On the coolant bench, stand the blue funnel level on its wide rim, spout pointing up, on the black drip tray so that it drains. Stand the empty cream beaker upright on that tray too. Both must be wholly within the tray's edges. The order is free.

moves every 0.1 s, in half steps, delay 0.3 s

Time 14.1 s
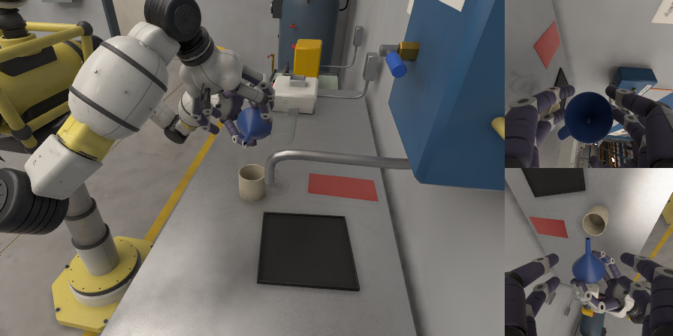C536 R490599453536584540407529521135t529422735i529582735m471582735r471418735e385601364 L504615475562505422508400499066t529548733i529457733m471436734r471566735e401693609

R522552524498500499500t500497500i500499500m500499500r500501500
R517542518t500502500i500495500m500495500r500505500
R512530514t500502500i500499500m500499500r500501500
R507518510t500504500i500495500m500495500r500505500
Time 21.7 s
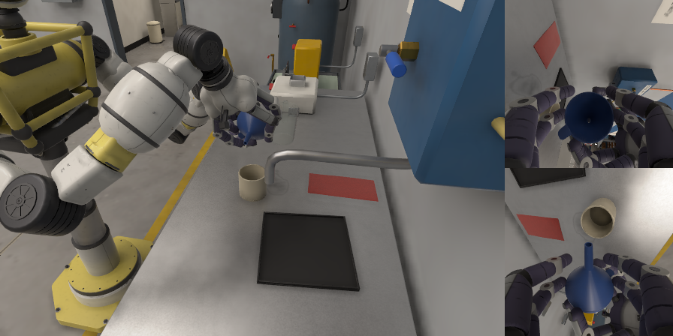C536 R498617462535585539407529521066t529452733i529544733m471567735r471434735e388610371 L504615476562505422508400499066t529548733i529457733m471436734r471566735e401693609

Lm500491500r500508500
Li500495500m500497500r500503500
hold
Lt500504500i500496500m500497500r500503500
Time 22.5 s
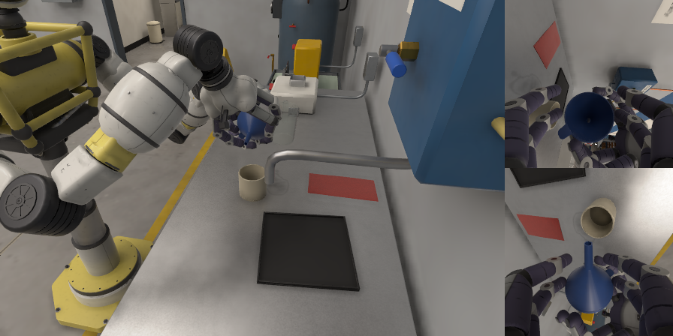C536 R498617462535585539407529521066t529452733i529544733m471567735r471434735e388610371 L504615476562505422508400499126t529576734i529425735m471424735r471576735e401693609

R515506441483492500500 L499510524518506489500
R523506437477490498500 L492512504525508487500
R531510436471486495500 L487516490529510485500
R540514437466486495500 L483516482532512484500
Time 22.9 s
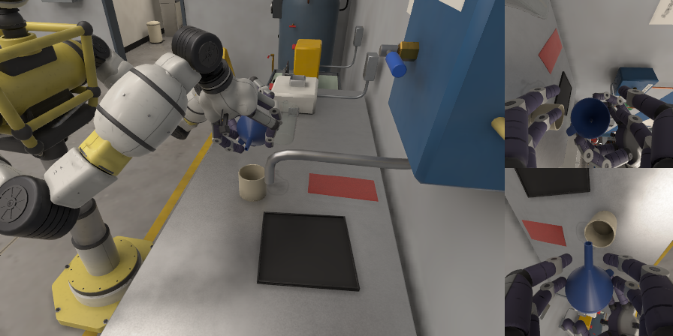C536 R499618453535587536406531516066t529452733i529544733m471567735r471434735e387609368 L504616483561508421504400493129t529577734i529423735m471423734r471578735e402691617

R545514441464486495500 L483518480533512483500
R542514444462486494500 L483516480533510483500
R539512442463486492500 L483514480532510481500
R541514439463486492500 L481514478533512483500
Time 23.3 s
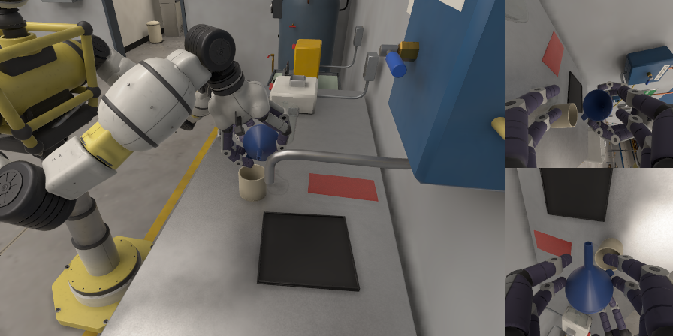C536 R506620438534592521406535499066t529452733i529544733m471567735r471434735e388601368 L501620480557518420490404472130t529578734i529423735m471423734r471578735e409683626

R543516440463484492500 L482516477532512484500
R542516444463484492500 L484516478532510484500
R542514441463486489500e504494505 L483516480533510483500
R539514442464486491500 L480516480532512484500e536452492
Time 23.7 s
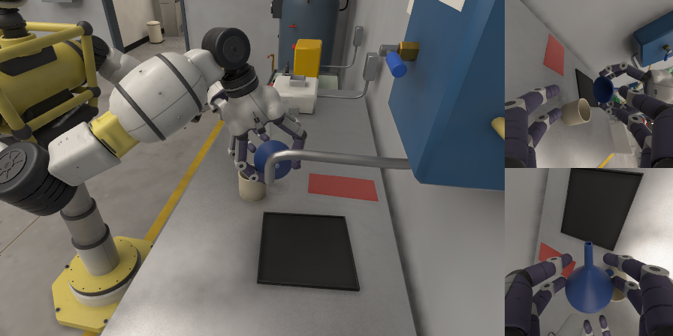C536 R515624425535594501409535478066t529452733i529544733m471567735r471434735e390593372 L497624475555528422474417451130t529578734i529423735m471423734r471578735e418674629

R539516442464484491500 L481514478532512484500
R542520441463484492500 L481520476532510484500
R542516441464484491500 L482512477530510483500
R538514443464484491500 L478514479532510484500
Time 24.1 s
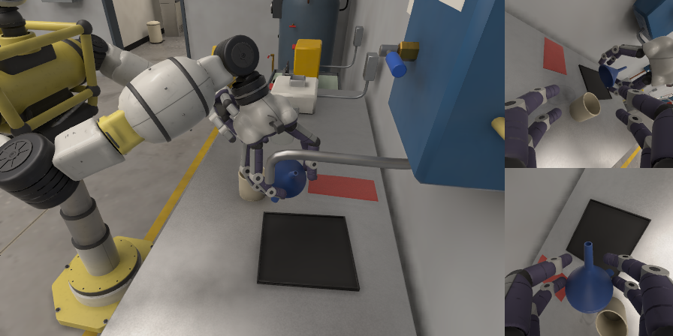C536 R524627411540590482414530458066t529452733i529544733m471567735r471434735e391590374 L493628471554539426459435436130t529578734i529423735m471423734r471578735e425663628

R542518441464484491500 L481514478532510484500
R542522441466484492500 L482518477532510484500
R537526445466484492500 L481516476533512483500
R531532453469484491500 L481516476533510483500
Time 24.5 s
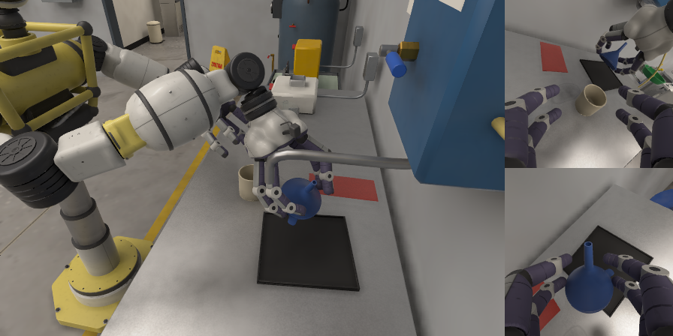C536 R533630398547581465421520442066t529452733i529544733m471567735r471434735e391589375 L489632467556548433447459426130t529578734i529422735m471422734r471578735e432655624

R526548462473486492500 L483516480531508486500
R520558470478490493500 L484514481527508488500
R512560481482492494500 L486508485520508490500
R507556488486492495500 L492506491514504495500
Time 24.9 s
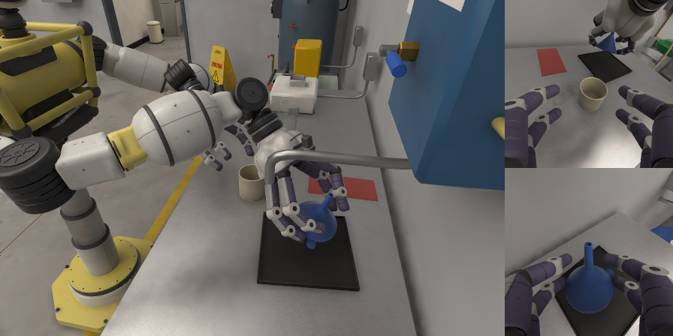C536 R541636385554570453429507430066t529452733i529544733m471567735r471434735e391591373 L485637462559556442438486423130t529578734i529422735m471422734r471578735e438645617

R505542494492494497500 L495504496506502499500
R502528497497496498500
R501510498498498499500 L500500500
R500504500
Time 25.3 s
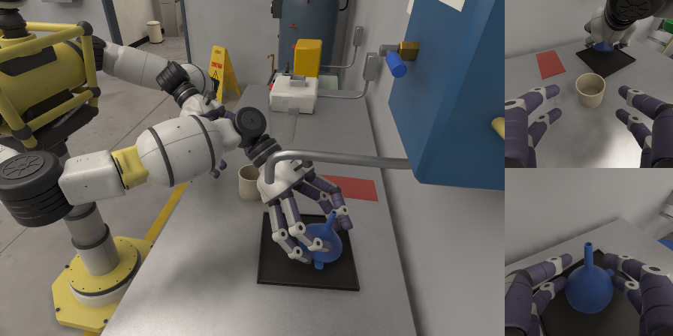C536 R543648381559562448433500425066t529452733i529544733m471567735r471434735e389598371 L483639460561559447434500425130t529578734i529422735m471422734r471578735e441639611

hold
hold
hold
hold
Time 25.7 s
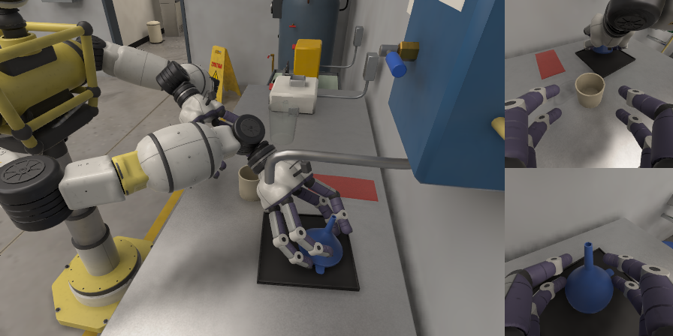C536 R544650381560561448434500425066t529452733i529544733m471567735r471434735e389600370 L483639459560559447434500425130t529578734i529422735m471422734r471578735e441639611

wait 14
R500504500
R500510500
R500512500
R500510500
R500510500
R500510500
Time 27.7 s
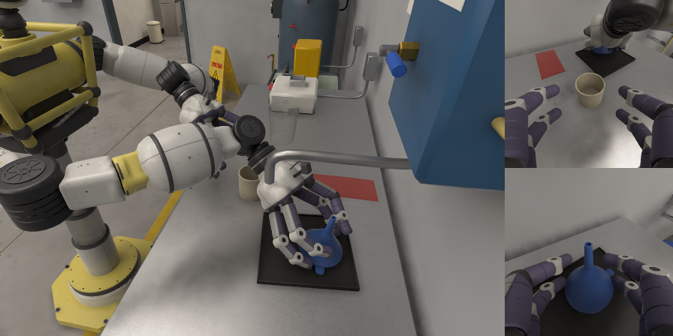C536 R544651381560561448434500425066t529452733i529544733m471567735r471434735e389600370 L483639459560559447434500425130t529578734i529422735m471422734r471578735e441639611

R500512500
R500500500
hold
hold
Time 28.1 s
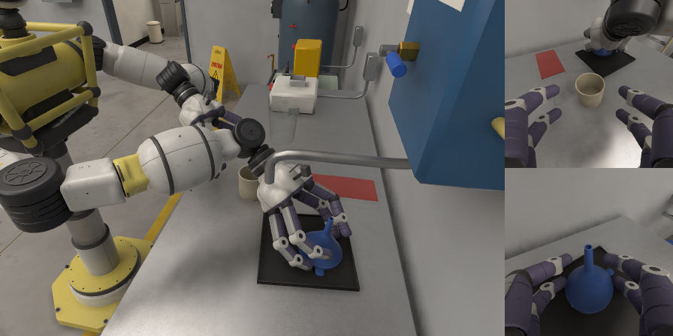C536 R544653381560561448434500425066t529452733i529544733m471567734r471434735e389601370 L483639459560559447434500425130t529578734i529422735m471422734r471578735e441639611

hold
hold
hold
Rt500498500i500502500m500489499r500511499
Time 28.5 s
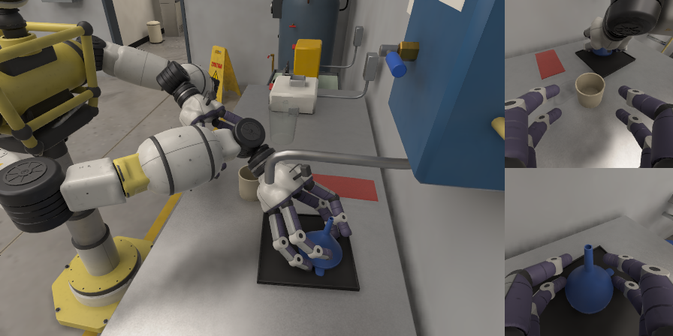C536 R544653381560561448434500425066t529452733i529544733m471566734r471434735e389601370 L483639459560559447434500425130t529578734i529422735m471422734r471578735e441639611

Rt500488502i500514502m500496500r500503500
Rt500478502i500526502m500505500r500495500
Rt500478501i500527501m500508500r500492500
Rm500508500r500492500
Rr500493500
Rm500502500r500495500
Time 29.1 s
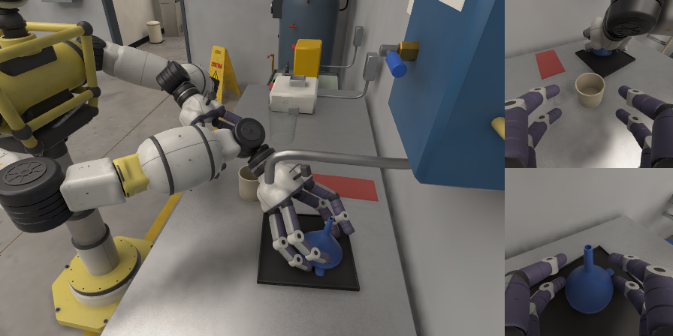C536 R544653381560561448434500425101t529435735i529562735m471569735r471432735e389601370 L483639459560559447434500425130t529578734i529422735m471422734r471578735e441639611

Rm500499500
Rm500499500
hold
Rr500501500
Rr500502500
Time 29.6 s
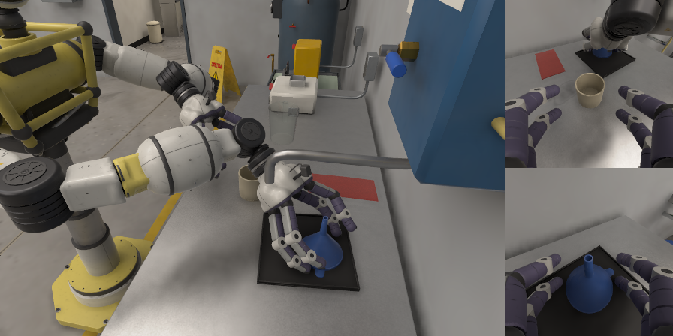C536 R544653381560561448434500425122t529426735i529574734m471574735r471424735e389601370 L483639459560559447434500425130t529578734i529422735m471422734r471578735e441639611

hold
R496494502r500502500
R490484507
R480466517
R465446529
R453434529
R441436518
R430450497
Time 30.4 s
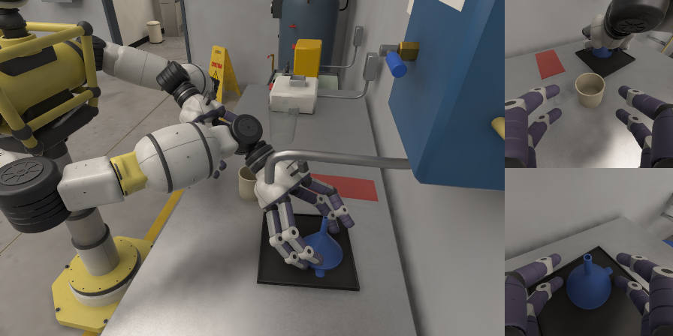C536 R541649382560561448434500425122t529426735i529574734m471574735r471425735e388599369 L483639459560559447434500425130t529578734i529422735m471422734r471578735e441639611

R418464476
R413474456 L504502495t500494500i500504500m500505500r500495500
R408482446 L510508490
R408484443 L519518482t500494500i500504500m500505500
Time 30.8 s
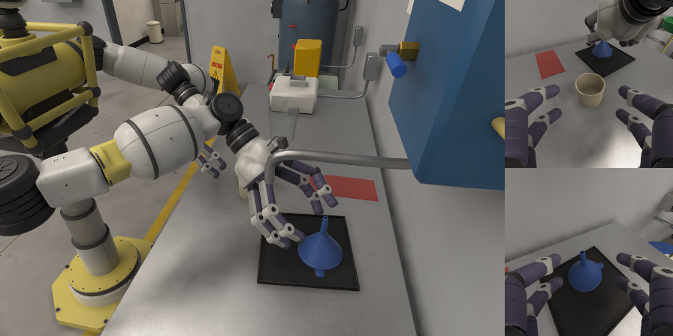C536 R529636386561560448435500424122t529426735i529574734m471574735r471425735e383593360 L483639460560559446434500425130t529578734i529422735m471422734r471578735e441639611

R407486444 L526526472t500496500i500505500m500505500r500495500
R405484443 L533534467r500495500
R403484442 L538538466t500500501i500501500m500501500r500499500
R408484443 L538536466t500496500i500505500m500506500r500495500
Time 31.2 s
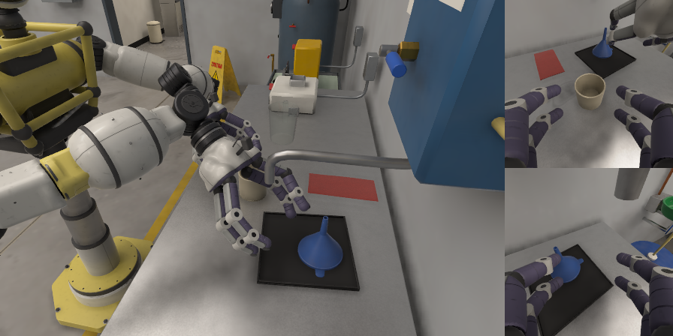C536 R509631376562560448435501424122t529426735i529574734m471574735r471425735e369592342 L485640457560559447434500425120t529572734i529426735m471427734r471573735e441639610

R414486448 L532532471t500499500i500500499m500501500r500499500
R433490459 L523524480t500497500i500505500m500505500r500495500
R453492472 L516516489t500501500i500500499m500499500r500501500
R476496485 L509508494i500500501
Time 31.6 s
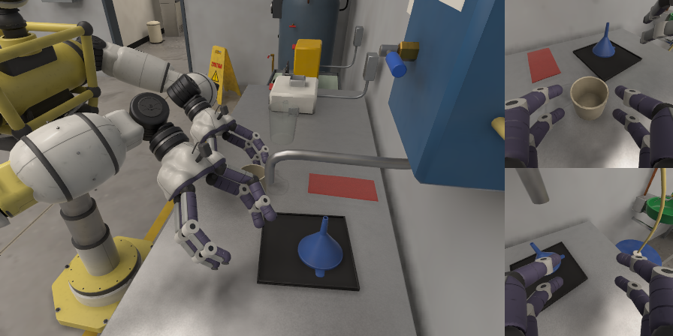C536 R489628365561560448435501424122t529426735i529574734m471574735r471425735e352591327 L493648450560560447434500425114t529569735i529429735m471431734r471570735e441641604

R492498494 Li500499500m500498500
hold
hold
Lt500488500i500511500m500512500r500488500
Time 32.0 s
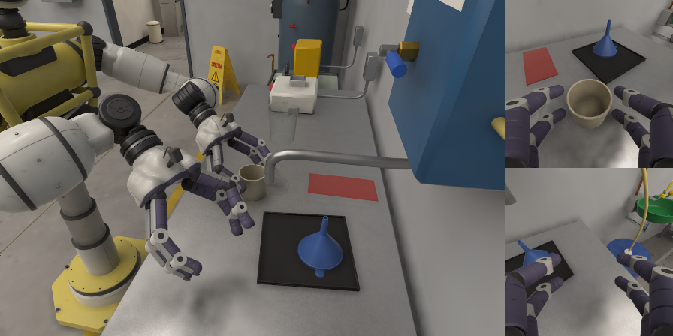C536 R478626358561560449435501424122t529426735i529574734m471574735r471425735e342591321 L497652447560560447434500425111t529568735i529432734m471433734r471568735e440642602

Li500512500
Lt500488500i500512500m500512500r500488500
Lt500488500i500512500m500512500r500488500
Lt500488500i500512500m500512500r500488500
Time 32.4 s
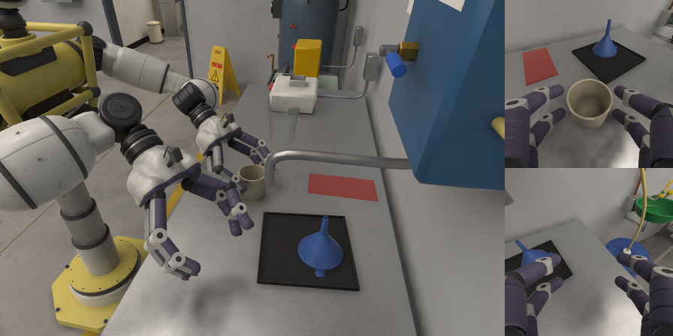C536 R478626358560561448434500425122t529426735i529574734m471574735r471425735e343590321 L497652447560559447434500425107t529566735i529433735m471434735r471567735e440642602

L500500500t500488500i500512500m500512500r500488500
Lt500498499i500502499m500503499r500497499
Lt500495498i500507498m500509498r500492498
Lt500492498i500513497m500515497r500487497
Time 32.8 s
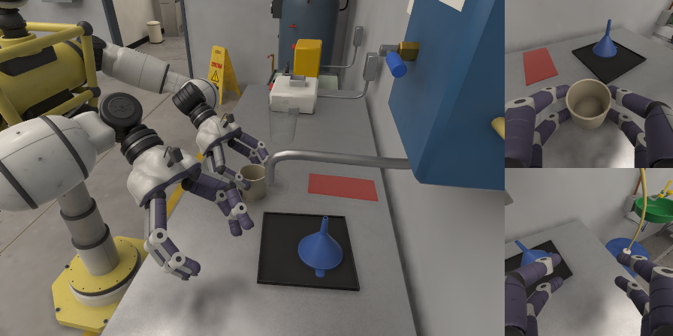C536 R478626358560561448434500425122t529426735i529574734m471574735r471425735e343590321 L497652447560559447434500425077t529550735i529448735m471447735r471552735e440642602

Lt500490498i500514497m500516497r500485497
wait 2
L501490496
L503480492
L509466482
L516458469
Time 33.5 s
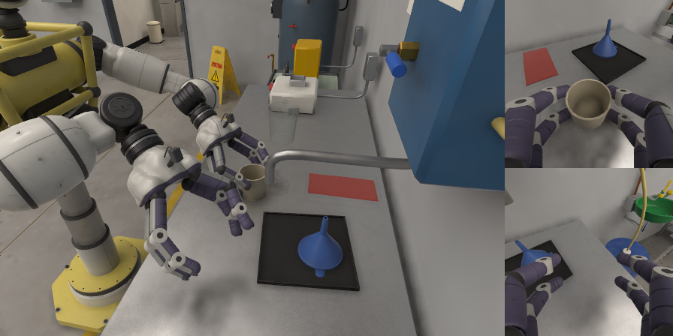C536 R478626358560561448434500425122t529426735i529574734m471574735r471425735e343590321 L497652447560559447434500425075t530549735i529449734m471448735r471551735e440642602

L527454451500502500500
L534460435500504500500
L543470420500504500500
L545482411498504499500e497476418
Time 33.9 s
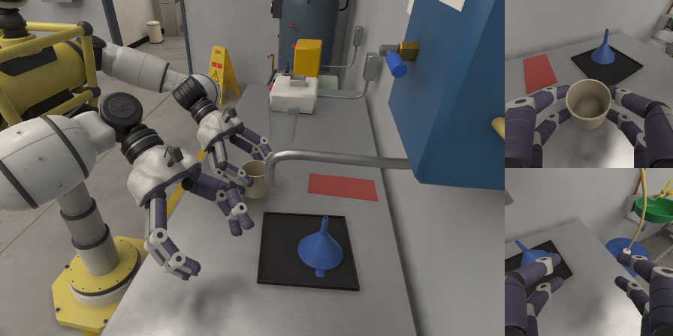C536 R478626358560561448434500425122t529426735i529574734m471574735r471425735e343590321 L500644442560559446434500425075t530549735i529449734m471448735r471551735e442638598

L548488406498504499500
L545498414498504496500
L542506421498504496500
L533520437
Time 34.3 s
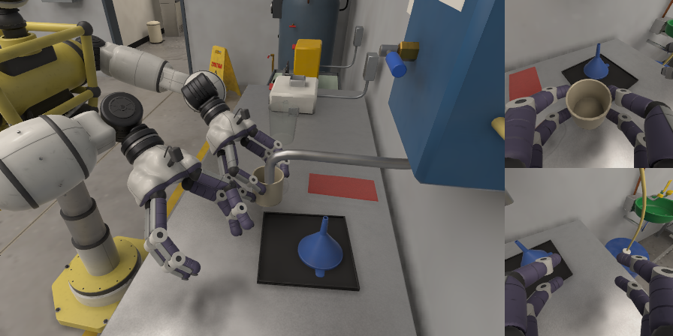C536 R478626358559561448434500425122t529426735i529574734m471574735r471425735e343590321 L509639424557561445431500428075t530549735i529449734m471448735r471551735e443630581

L525526454495502496500
L516530469
L510526483
L504520491
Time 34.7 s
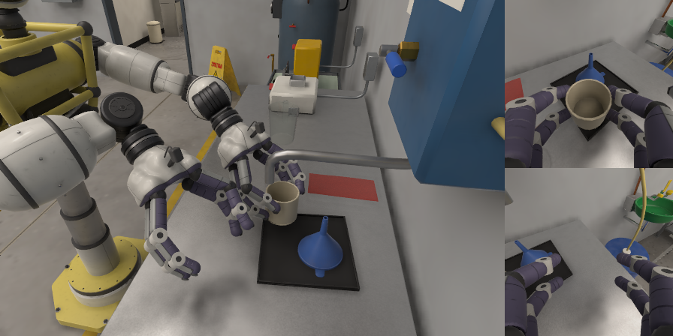C536 R478626358559561448434500425122t529426735i529574734m471574735r471425735e343590321 L517641408556561444429500429075t530549735i529449734m471448735r471551735e440624565

L501510496
hold
hold
hold
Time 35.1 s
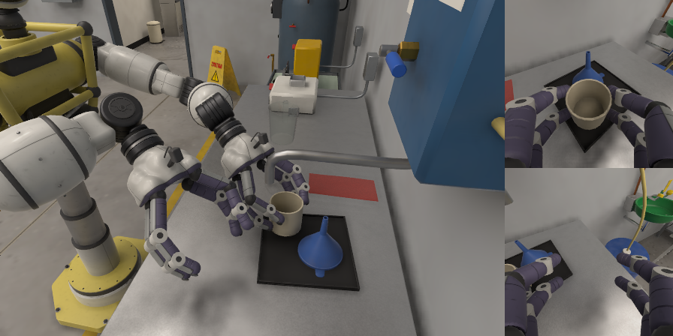C536 R478626358560561448434500425122t529426735i529574734m471574735r471425735e343590321 L519646404556560443429500430075t530549735i529449734m471448735r471551735e439626561

hold
L500506500
L500510500
L500512500
L500510500
L500510500
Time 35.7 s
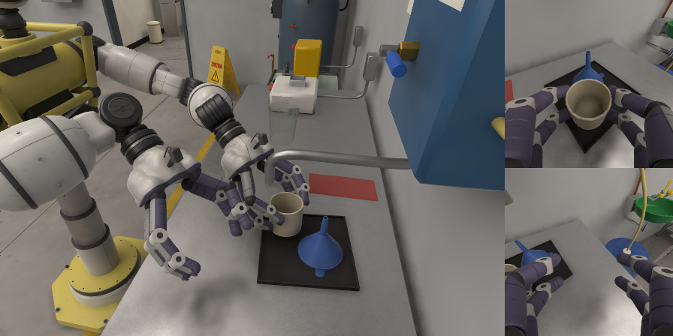C536 R478626358560561448434500425122t529426735i529574734m471574735r471425735e343590321 L519646404557559443429500430075t530549735i529449734m471448735r471551735e439627562

L500510500
L500512500
L500510500
L500510500
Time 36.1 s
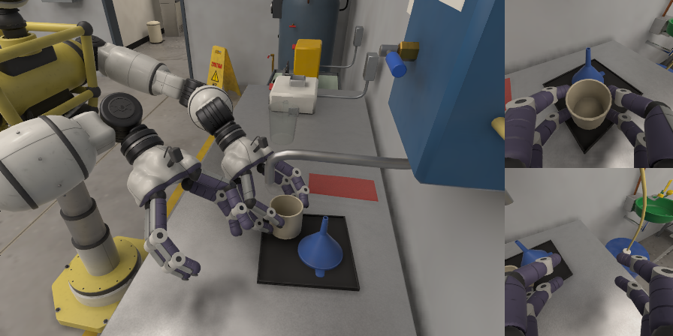C536 R478626358560561448434500425122t529426735i529574734m471574735r471425735e343590321 L519649404557559443429500430075t530549735i529449734m471448735r471551735e438628562

L499510502
L500500500
hold
hold
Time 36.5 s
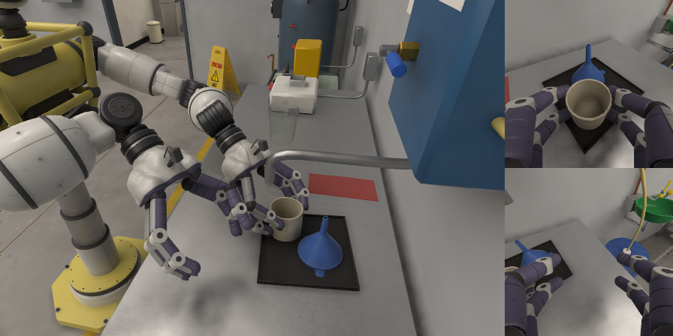C536 R478626358560561448434500425122t529426735i529574734m471574735r471425735e343590321 L519651404557559443429500430075t530550735i529449734m471448735r471551735e438629562

hold
hold
L500500500
Lt500491498i500512498m500513497r500487497
Lt500496499i500505499m500506499r500494499
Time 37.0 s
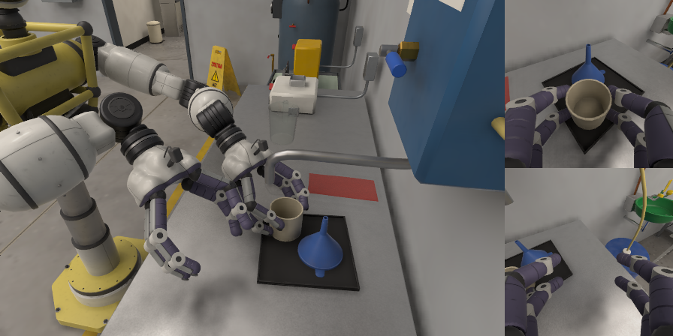C536 R478626358560561448434500425122t529426735i529574734m471574735r471425735e343590321 L519651404557559443429500430075t530549735i529449734m471448735r471551735e438628562

Lt500501500i500499500m500499500r500501500
Lt500503500i500497500m500498500r500503500
Lt500504500i500496500m500496500r500504500
Lt500514500i500487500m500487500r500513500
Lt500514500m500487500
Lt500509500m500492500
Lr500503500
hold
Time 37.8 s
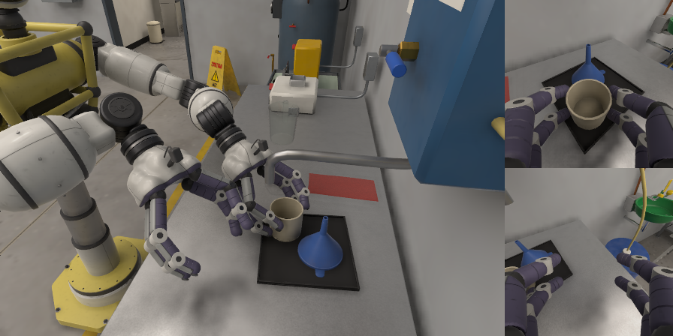C536 R478626358560561448434500425122t529426735i529574734m471574735r471425735e343590321 L519651404557559443429500430087t530556735i529443734m471442735r471557735e438628562

Lt500502500i500497500m500498500r500502500
L495496504t500512500i500487500m500488500r500512500
L491488508t500512500r500512500
L485474516
L479460522
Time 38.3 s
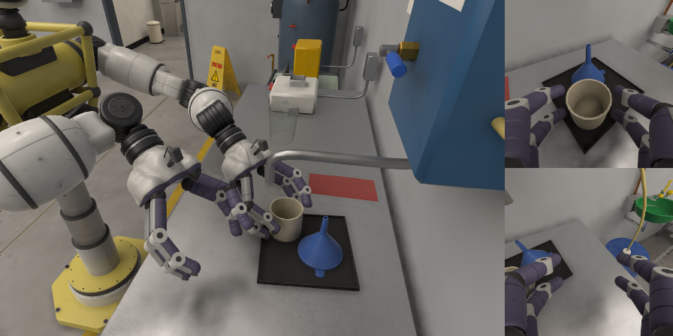C536 R478626358560561448434500425122t529426735i529574734m471574735r471425735e343590321 L519651404557559443429500430108t530567735i529433734m471433735r471566735e438629562

L469446531
L460434540
L455426546
L455424546
